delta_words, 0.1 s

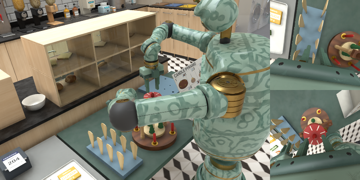R 47 556 1027, 0 100 -1, 89 0 46, 44. L -108 686 864, -18 97 18, 71 1 71, 30. Base. Camera 853, -3 48 88, 100 7 0

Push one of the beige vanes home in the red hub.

R right 1 down 1 near 1 ccw 24 L right 2 down 15 away 10 tipaway 0 B500500500
